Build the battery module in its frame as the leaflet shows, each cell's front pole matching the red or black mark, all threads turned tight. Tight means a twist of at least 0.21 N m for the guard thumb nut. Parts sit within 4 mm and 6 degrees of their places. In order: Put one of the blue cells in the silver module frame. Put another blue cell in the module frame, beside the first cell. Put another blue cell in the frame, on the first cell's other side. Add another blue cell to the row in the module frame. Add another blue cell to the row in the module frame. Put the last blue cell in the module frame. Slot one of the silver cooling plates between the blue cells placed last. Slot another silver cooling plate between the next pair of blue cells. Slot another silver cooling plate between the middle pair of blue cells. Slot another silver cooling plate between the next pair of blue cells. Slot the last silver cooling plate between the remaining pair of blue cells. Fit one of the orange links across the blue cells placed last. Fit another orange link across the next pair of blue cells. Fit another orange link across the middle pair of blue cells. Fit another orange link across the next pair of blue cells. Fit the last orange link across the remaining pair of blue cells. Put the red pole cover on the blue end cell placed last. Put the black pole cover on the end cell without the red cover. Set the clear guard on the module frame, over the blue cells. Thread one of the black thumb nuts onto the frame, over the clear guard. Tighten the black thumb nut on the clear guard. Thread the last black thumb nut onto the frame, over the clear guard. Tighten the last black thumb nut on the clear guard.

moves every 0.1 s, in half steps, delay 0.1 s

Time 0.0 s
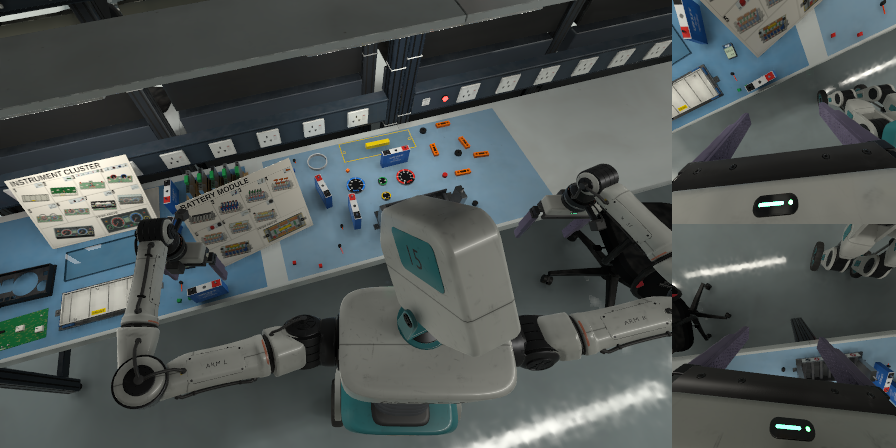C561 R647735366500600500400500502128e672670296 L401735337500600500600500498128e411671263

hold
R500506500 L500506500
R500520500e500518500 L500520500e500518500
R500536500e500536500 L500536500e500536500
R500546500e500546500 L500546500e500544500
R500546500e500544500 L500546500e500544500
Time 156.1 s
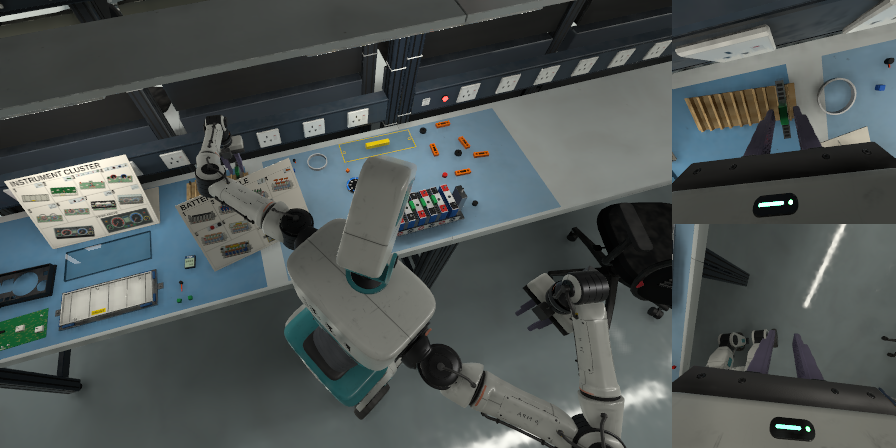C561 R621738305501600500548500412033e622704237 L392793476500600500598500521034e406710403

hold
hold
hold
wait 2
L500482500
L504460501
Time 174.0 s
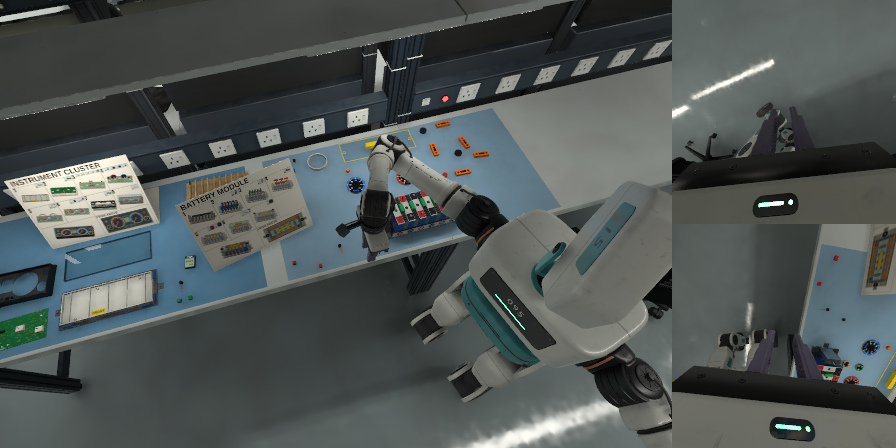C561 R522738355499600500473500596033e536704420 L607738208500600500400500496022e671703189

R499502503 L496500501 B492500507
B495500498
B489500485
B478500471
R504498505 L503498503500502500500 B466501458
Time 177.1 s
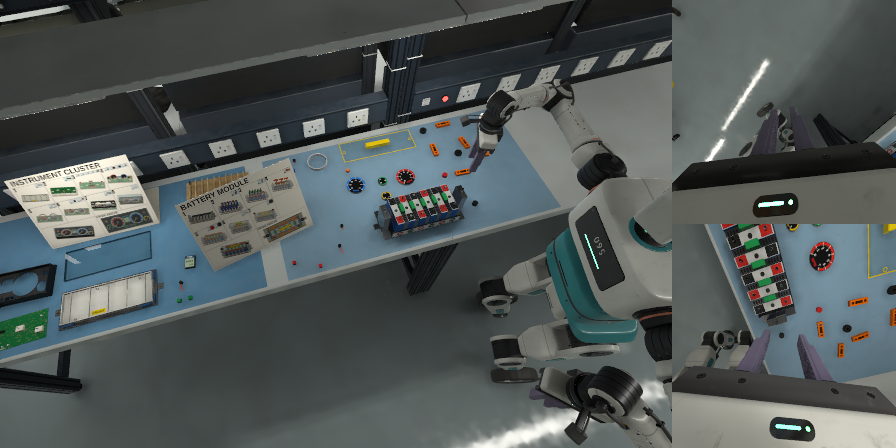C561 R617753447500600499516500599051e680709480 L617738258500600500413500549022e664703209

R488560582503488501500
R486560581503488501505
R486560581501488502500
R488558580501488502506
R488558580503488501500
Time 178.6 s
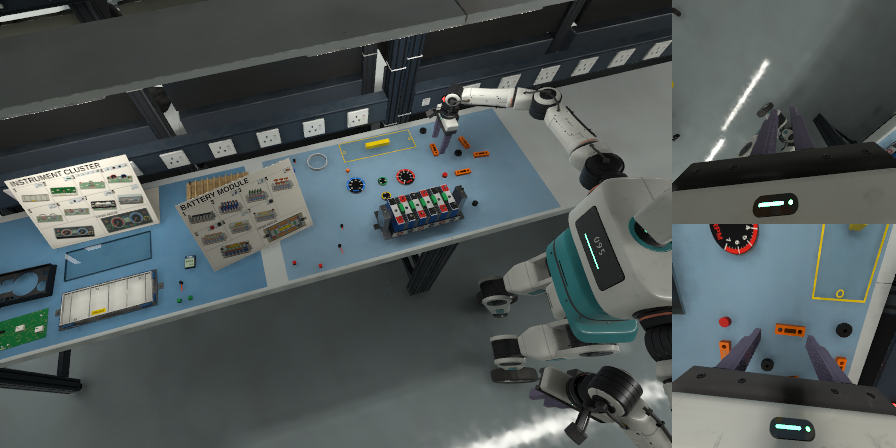C561 R607801512500600500483500599084e673716479 L617738258500600500413500549022e664703209

R496504506503500501503
R500500500502500499500
hold
hold
R497500499500500500503
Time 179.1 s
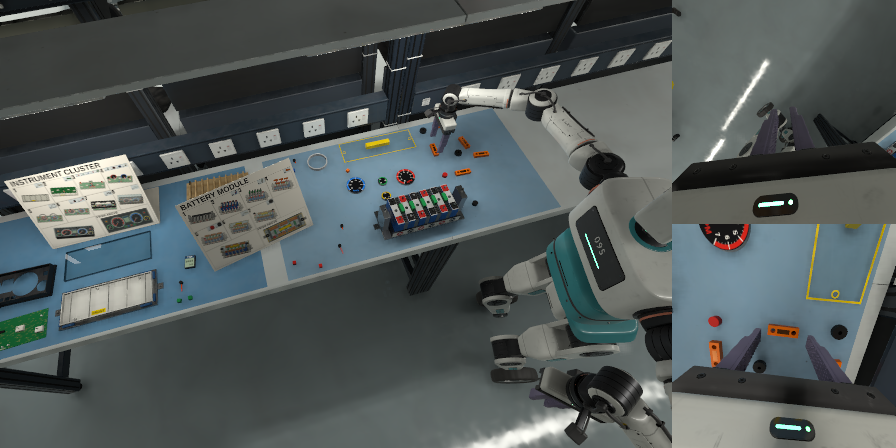C561 R607802514500600500482500598084e670716478 L617738258500600500413500549022e664703209

hold
R500500500
hold
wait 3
R499512498
R501526497500498500500
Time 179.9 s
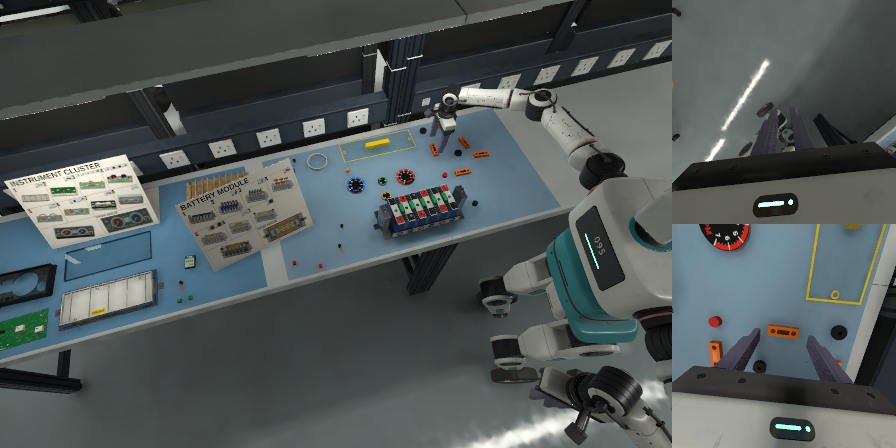C561 R606802514500600500482500598087e670716478 L617738258500600500413500549022e664703209

R499534498
R499536498
R500534500
R500528500
R500516500
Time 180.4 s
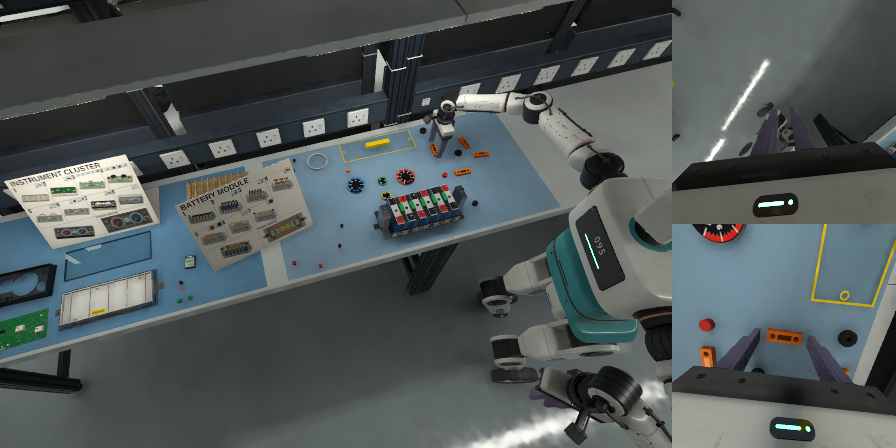C561 R607811514500600500481500598087e668719477 L617738258500600500413500549022e664703209

hold
hold
R500500500500500500467
hold
hold
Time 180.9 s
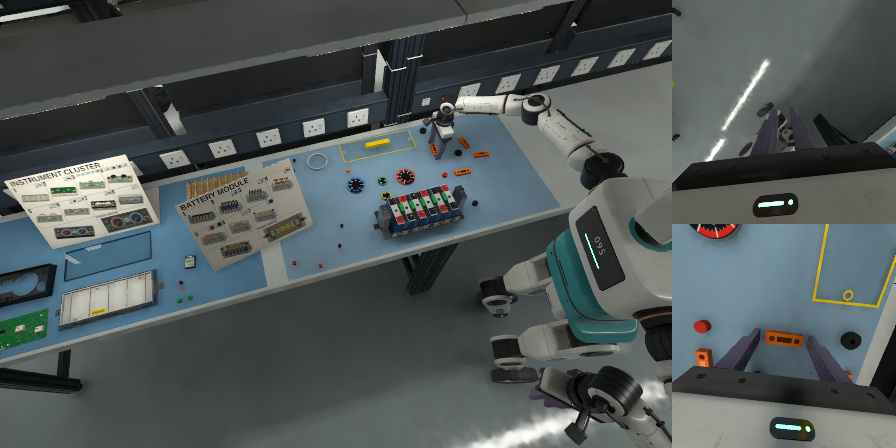C561 R607813514500600500481500598085e668720477 L617738258500600500413500549022e664703209

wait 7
R498500501
hold
hold
hold
R499482498
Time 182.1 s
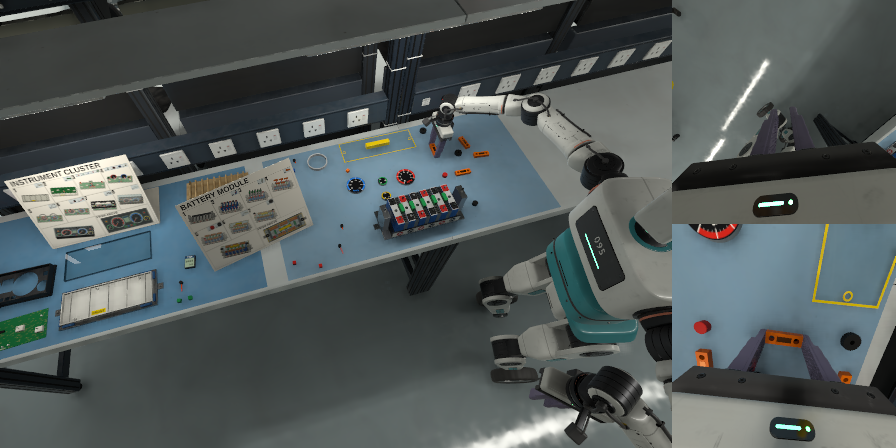C561 R606813514500600500481500598065e667720477 L617738258500600500413500549022e664703209

R496460495500502500500
R487438481500510500500
R477426465500520500500
R467430448500528500500
R458440434498536501500
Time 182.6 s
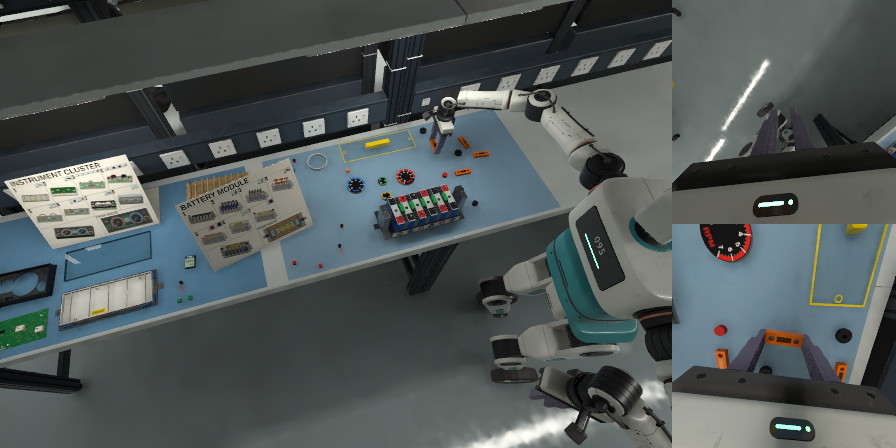C561 R604801510499600501489499599065e670716478 L617738258500600500413500549022e664703209

R453450425497540499500
R449456420499542498500
R448462418500542500500
R448464418500542500500
R448470418500544500500e452490485
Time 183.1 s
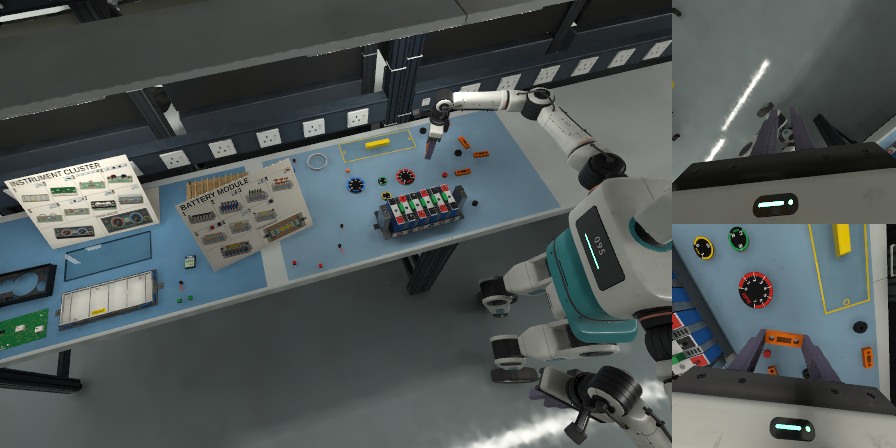C561 R591787490499600501525499597065e665714477 L617738258500600500413500549022e664703209

R446474417498546501500
R445478415498546501500
R447484415500546500500
R445490415500546500500
R445494415498546501500
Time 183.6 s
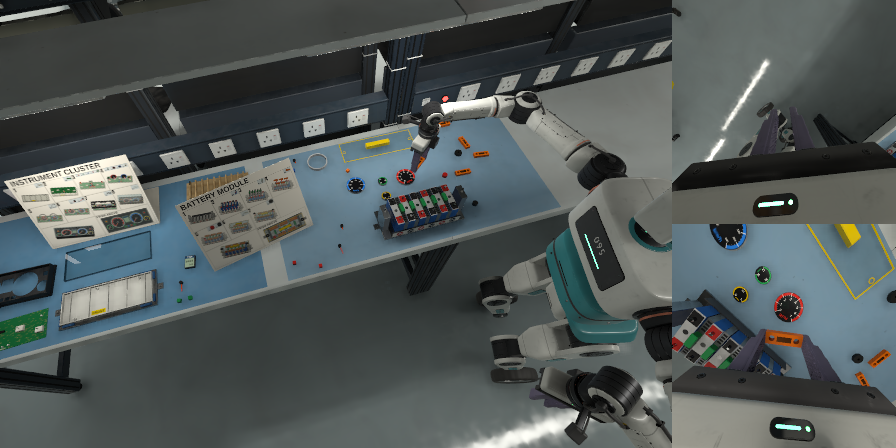C561 R576780467500600501563499578065e651713471 L617738258500600500413500549022e664703209

R445498413498546501500
R445502413500546500500
R446508417500544500500
R450512422501542502500
R462510439501534502500
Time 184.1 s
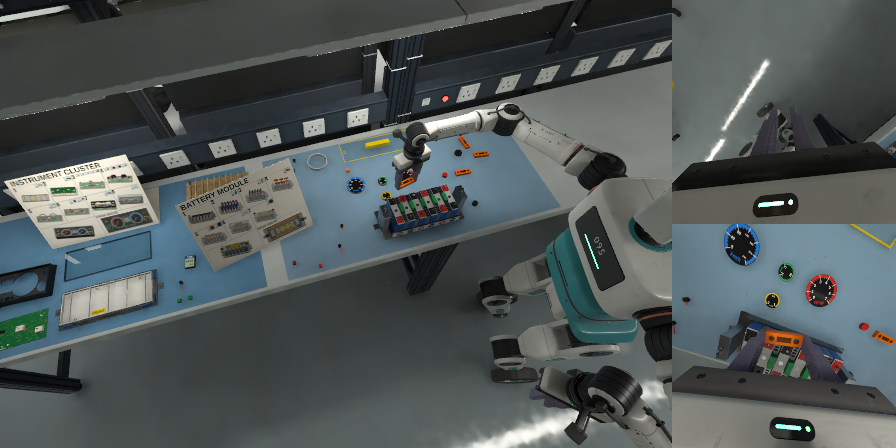C561 R561780444501600500590499544065e635713458 L617738258500600500413500549022e664703209

R474506460501522502500
R487504481500512500500
R495502493
hold
hold
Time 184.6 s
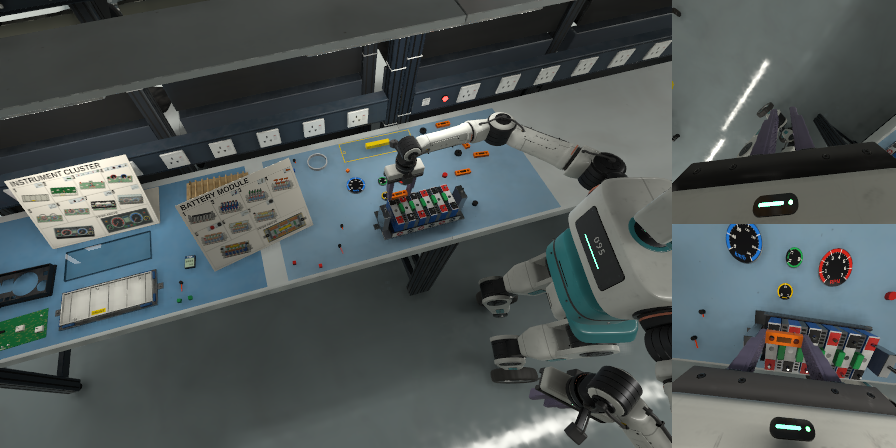C561 R555782434500600501597499526065e628714450 L617738258500600500413500549022e664703209

hold
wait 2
R500512500
R500522500
R500526500
R500522500
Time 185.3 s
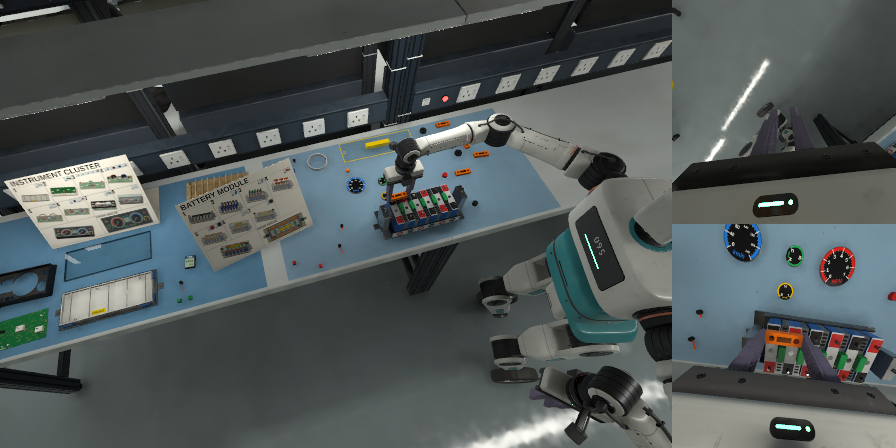C561 R555785434501600501596499526065e628715450 L617738258500600500413500549022e664703209

R500520500
R500518500
R500512500
hold
hold
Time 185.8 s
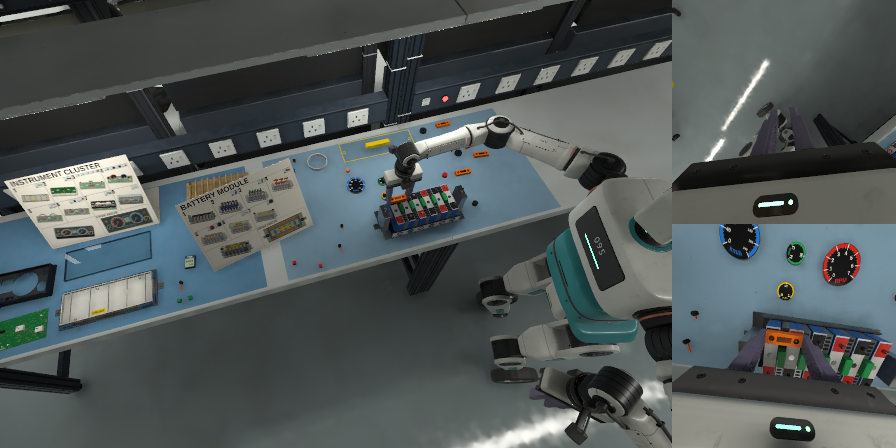C561 R555789434500600501596500526065e628717450 L617738258500600500413500549022e664703209

R500502500500500500510
R500502500500500500508
hold
hold
hold
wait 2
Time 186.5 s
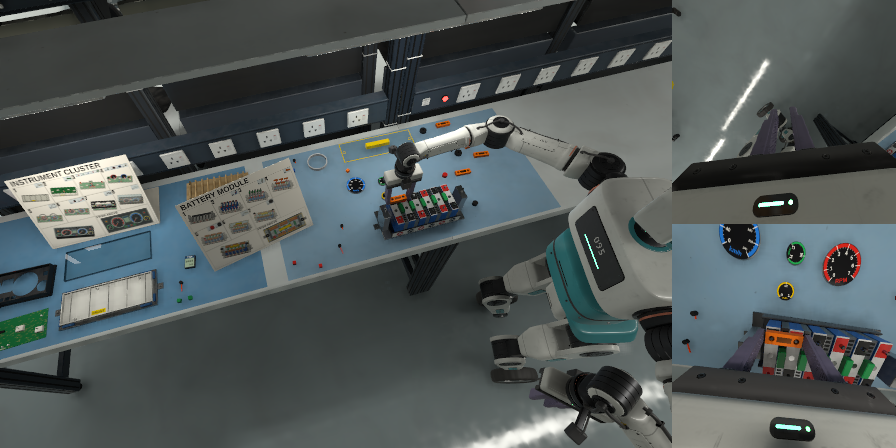C561 R555789434500600501596500526073e628717450 L617738258500600500413500549022e664703209

hold
R503480501
R508458504
R529444517
R554444534500500500503
R576460548500502500500
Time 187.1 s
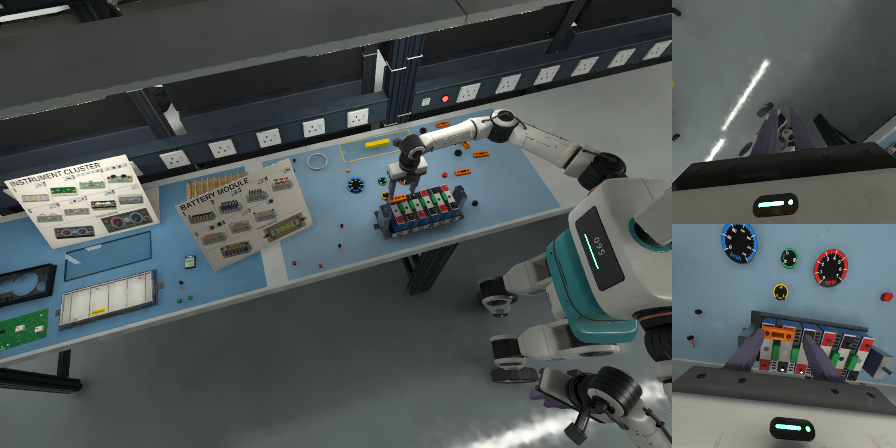C561 R559780436500600501596500526073e631714454 L617738258500600500413500549022e664703209

R589482554499502498505e579488570
R594498558499502498500e589490567
R594504558
R594512558499502498500
R594520556499502498503
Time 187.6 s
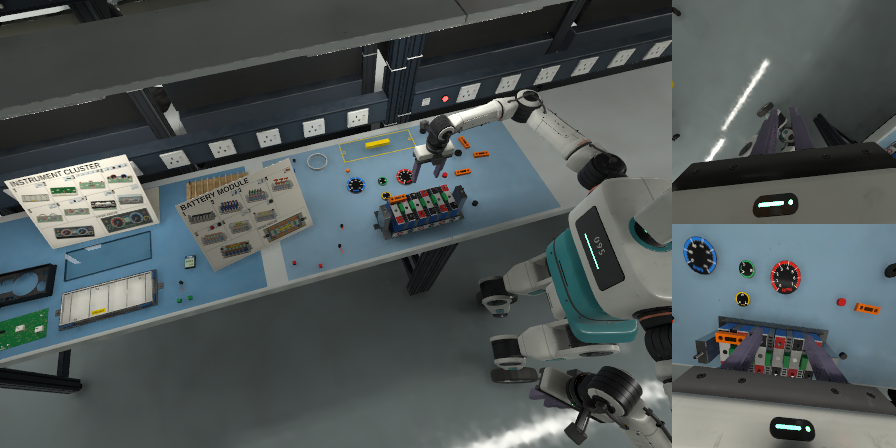C561 R583777451499600501597501525078e653711472 L617738258500600500413500549022e664703209

R591526555499502498500
R589530556499502498500
R589536554499502498500
R586542553499502498503
R583548552499502498500
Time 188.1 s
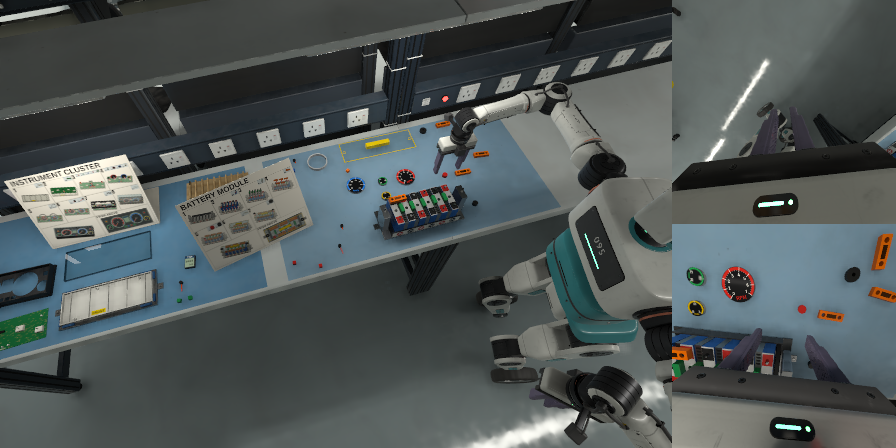C561 R608785466499600501597500523084e679712480 L617738258500600500413500549022e664703209

R583552550499502498500
R580554548
R573552547500502500500
R557542537
R540530524500502500503e528500497
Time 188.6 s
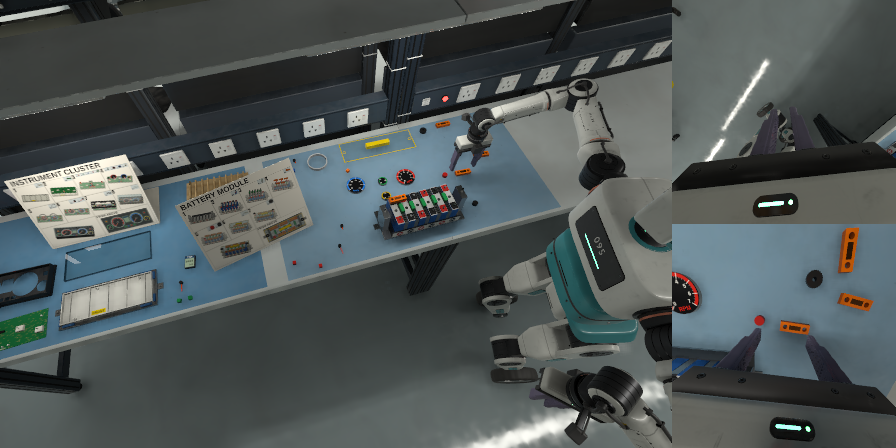C561 R629799480500600500598500521084e700709480 L617738258500600500413500549022e664703209

R521516512
hold
hold
R500500500502500499503
hold
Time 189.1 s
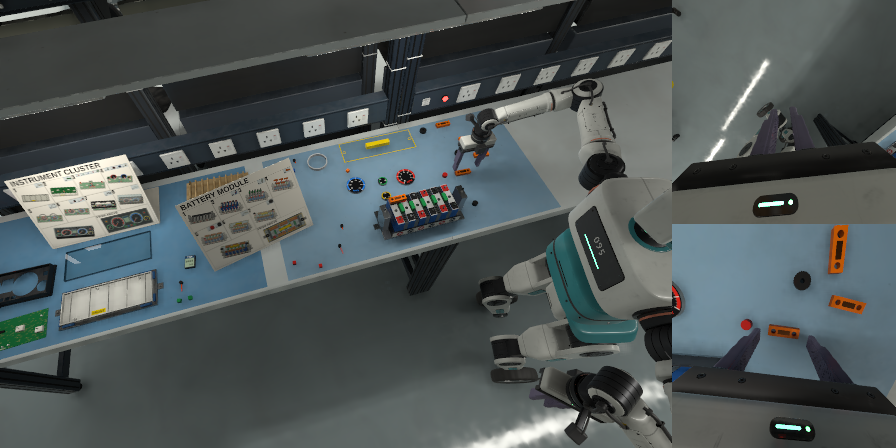C561 R633802482500600500598500521087e704709480 L617738258500600500413500549022e664703209

hold
hold
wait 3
R500512500
R498526501
R498534501
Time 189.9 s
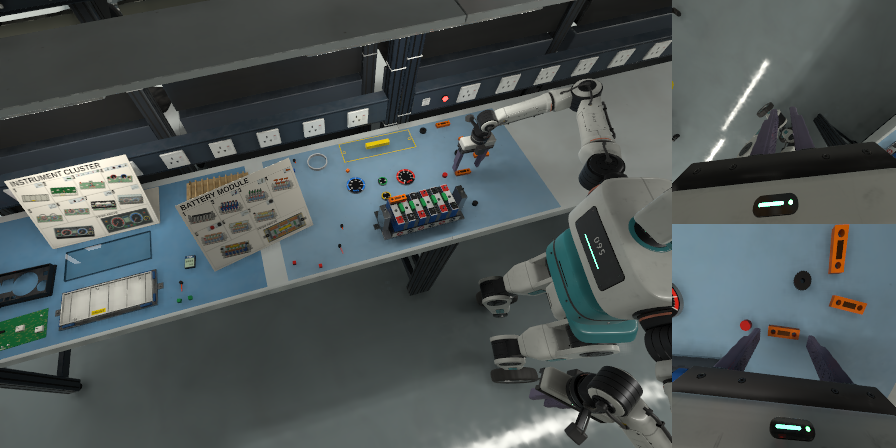C561 R633804482500600501598500521087e703709480 L617738258500600500413500549022e664703209

R498536501
R500534500
R500526500
R500514500
R501504502
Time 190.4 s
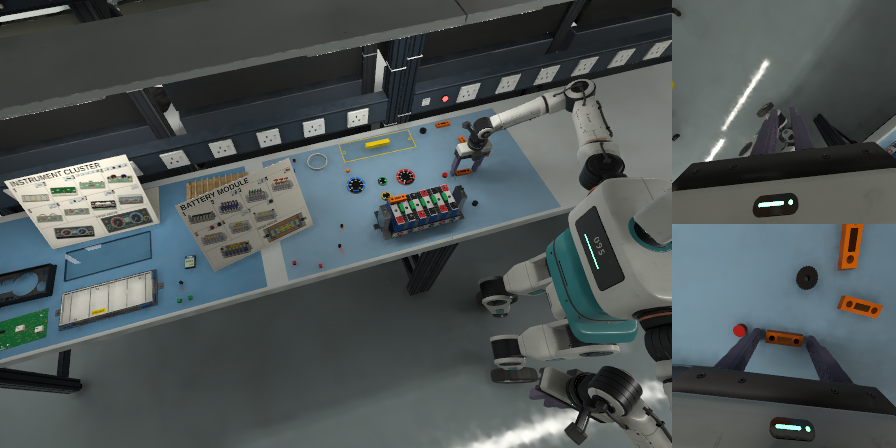C561 R633812482500600501598500521087e699710480 L617738258500600500413500549022e664703209

hold
R500500500500500500467
hold
hold
hold
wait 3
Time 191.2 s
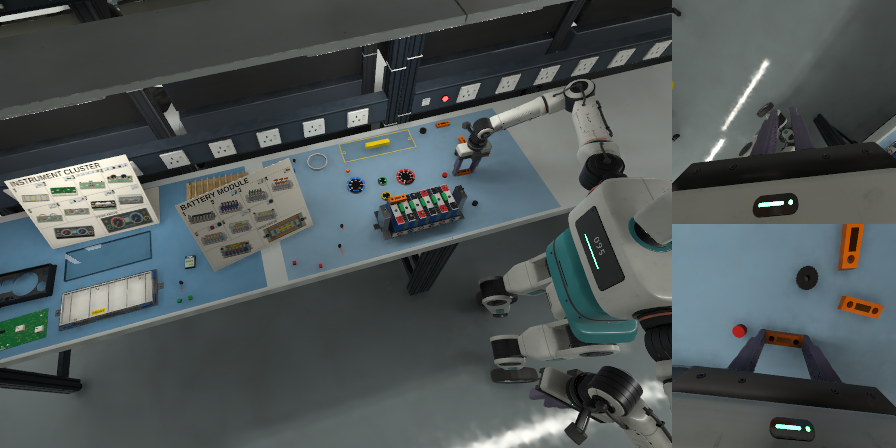C561 R633813482500600501598500521065e699710480 L617738258500600500413500549022e664703209

hold
R500482500
R499462498
R493438492
R483422482
R467422467
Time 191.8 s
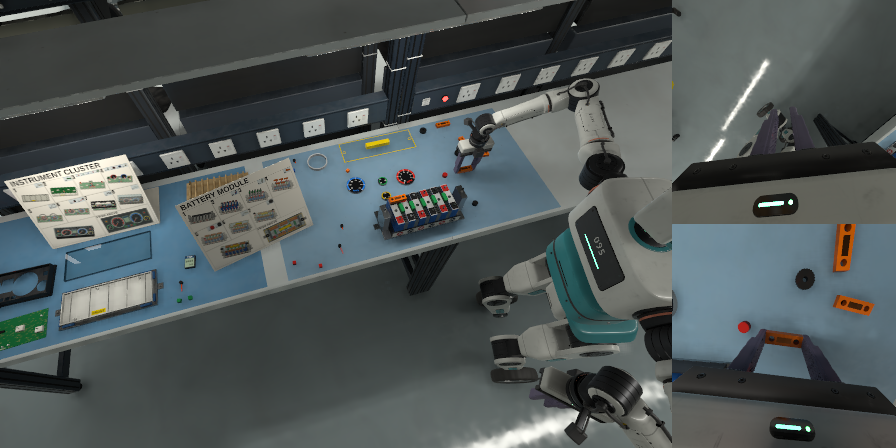C561 R632805481500600501598500521065e702709480 L617738258500600500413500549022e664703209

R453432451499498498500
R443444439
R439454434
R437460433498498501500
R436466431
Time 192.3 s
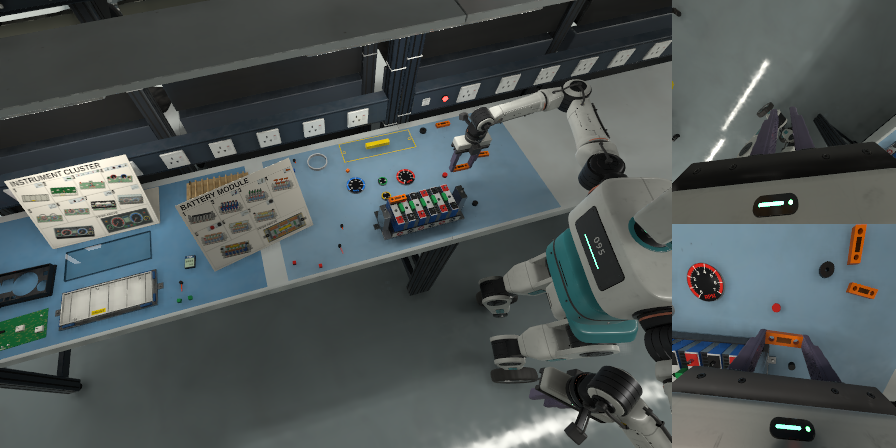C561 R619787468500600501598499522065e692710481 L617738258500600500413500549022e664703209

R435472429500498500500
R433474428500498500500e414502490
R431480429e412498484
R433486428498498501500
R431492429
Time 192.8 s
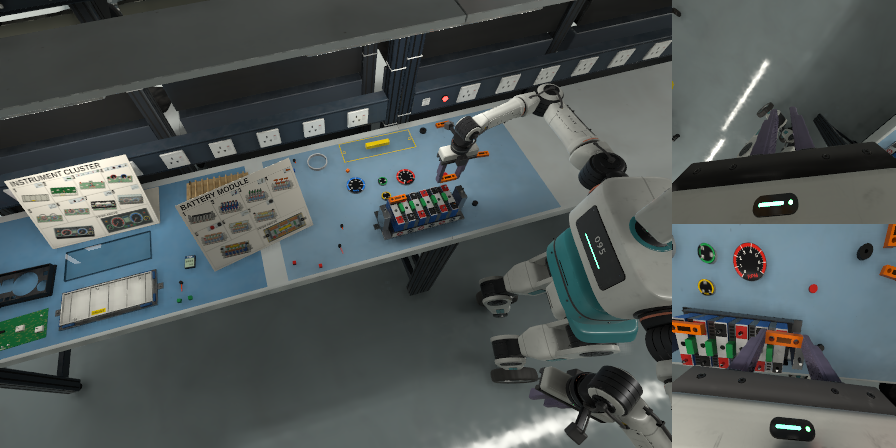C561 R601779449501600501597499523065e670712478 L617738258500600500413500549022e664703209

R430496427501498502500
R430502427
R432506426501498502500
R433512430
R437514435499498503500e434498449
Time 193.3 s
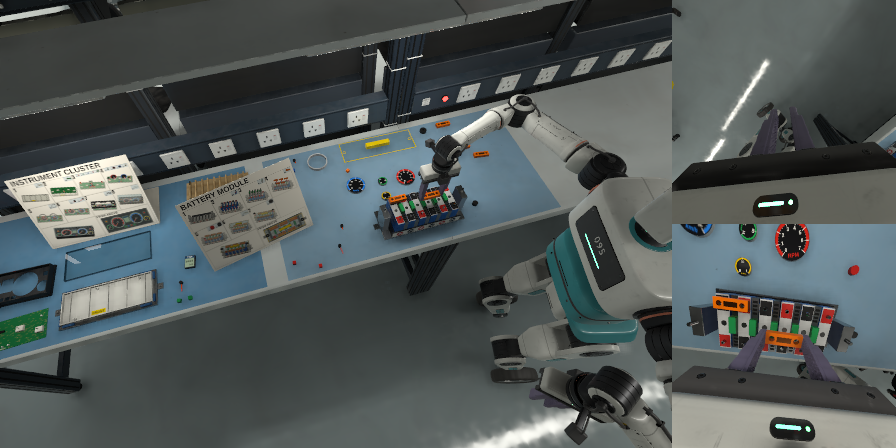C561 R583779429501600501597499525065e646714467 L617738258500600500413500549022e664703209

R453512449e449498456
R469508466501498502500
R484506484
R494502496
hold
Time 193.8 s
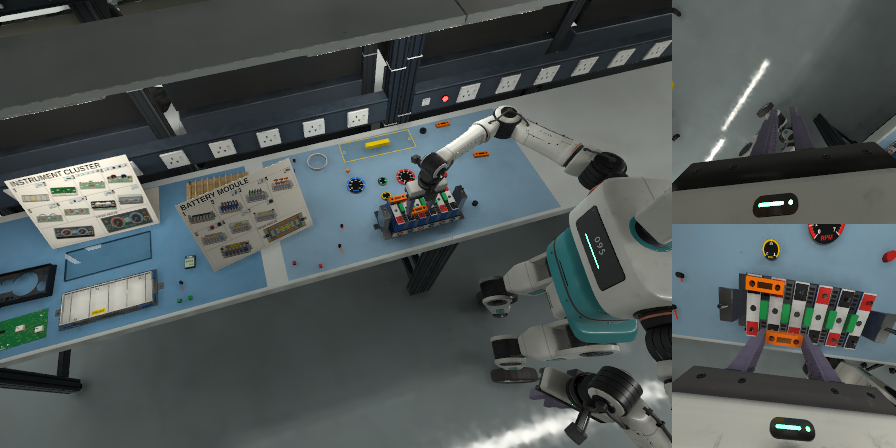C561 R571782417500600501596499526065e634714457 L617738258500600500413500549022e664703209

hold
hold
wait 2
R500512500
R500522500
R500526500
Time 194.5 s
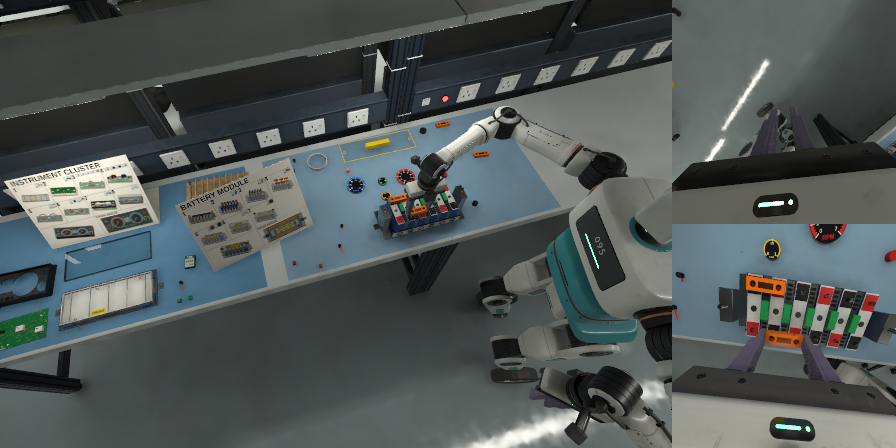C561 R571784417500600501596500526065e634714457 L617738258500600500413500549022e664703209

R500522500
R500520500
R500518500
hold
R500504500
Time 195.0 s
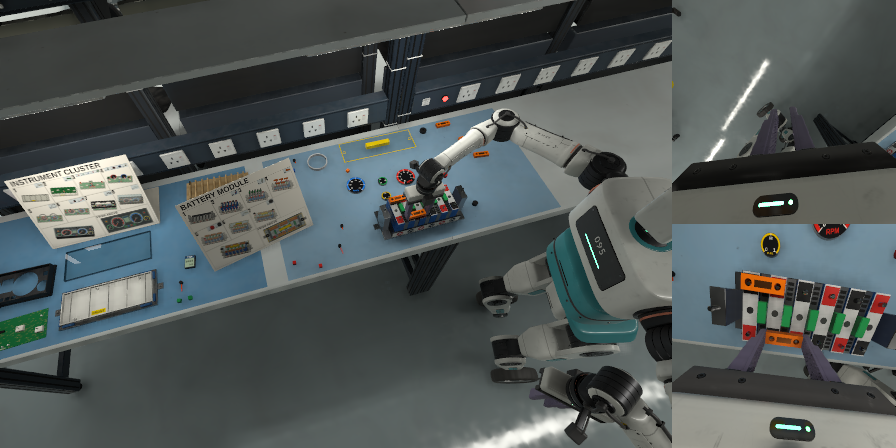C561 R571789417500600501596500526065e634717457 L617738258500600500413500549022e664703209

hold
hold
R500502500500500500510
R500502500500500500508
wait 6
R500482500
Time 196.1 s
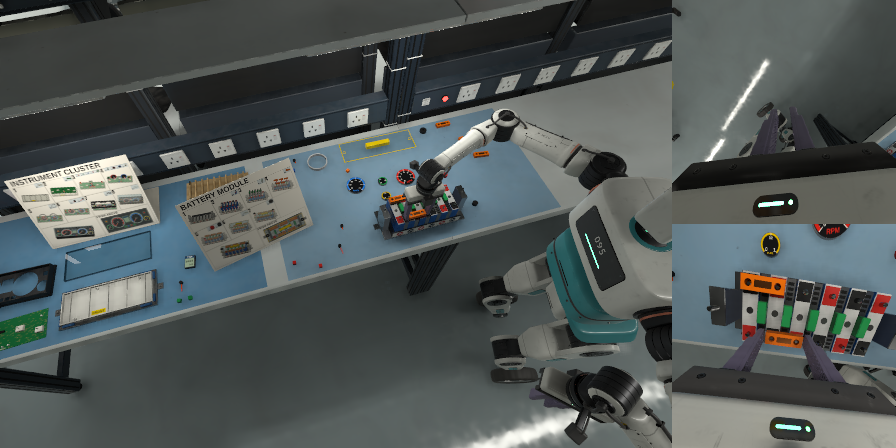C561 R571789417500600501596500526073e634717457 L617738258500600500413500549022e664703209

R501462504
R507442519
R514436540502500499500
R525462567504500501500
R535494588504498501503
